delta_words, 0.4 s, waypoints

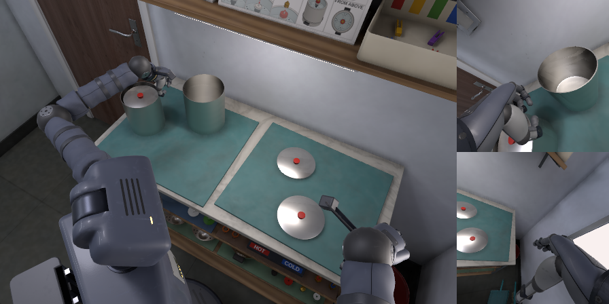R 300 677 235, 0 100 0, 86 0 52, 96, tips 15 -12 123, 21 106 124, 4 106 125, -13 107 122, -28 104 102. L -240 871 948, 1 100 1, -29 1 -96, 12, tips 17 -27 106, 18 -65 107, 6 -43 74, -10 -40 66, -22 -39 59. Base. Camera 1113, 1 80 59, 100 -1 0

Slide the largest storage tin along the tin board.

R right 0 L right 96 down 19 near 25 cw 11 tipleft 1 open 1t500500501i499498501m500500499r500500500l501500500 B500500500
